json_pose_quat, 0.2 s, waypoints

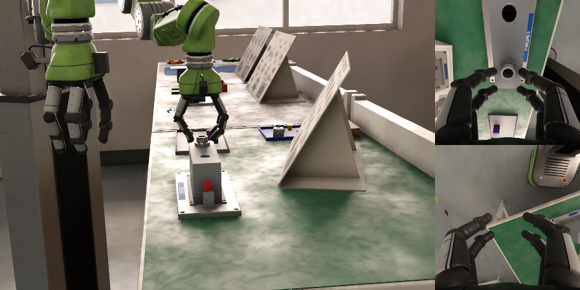R 316 -471 207, 0 1 -100, -11 99 1, 52, tips 18 -34 147, 18 34 146, -18 34 147, -18 -33 146. L 338 -57 123, -3 7 -100, -89 -45 0, 36, tips 19 26 147, 18 -26 146, -18 -26 146, -18 26 147. Base. Camera 843 -1201 412, -37 90 -24, 93 37 -3
{"right": {"position": [0.316, -0.471, 0.207], "rotation": [0.001, 0.057, -0.998, -0.003], "gripper": 0.052, "thumb": [0.018, -0.034, 0.147], "index": [0.018, 0.034, 0.146], "middle": [-0.018, 0.034, 0.147], "ring": [-0.018, -0.033, 0.146]}, "left": {"position": [0.338, -0.057, 0.123], "rotation": [0.020, -0.851, 0.524, 0.032], "gripper": 0.036, "thumb": [0.019, 0.026, 0.147], "index": [0.018, -0.026, 0.146], "middle": [-0.018, -0.026, 0.146], "ring": [-0.018, 0.026, 0.147]}, "base": [0.000, 0.000, 0.000]}

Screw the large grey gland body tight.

{"right": {"rotation": [0.000, 0.060, -0.998, 0.001], "gripper": 0.051, "thumb": [0.018, -0.033, 0.146], "index": [0.018, 0.034, 0.147], "ring": [-0.018, -0.034, 0.146]}, "left": {"position": [0.339, -0.058, 0.123], "rotation": [0.019, -0.848, 0.529, 0.031], "gripper": 0.028, "thumb": [0.019, 0.020, 0.147], "index": [0.018, -0.021, 0.146], "middle": [-0.018, -0.021, 0.146], "ring": [-0.018, 0.020, 0.147]}, "base": [0.001, 0.000, -0.001]}
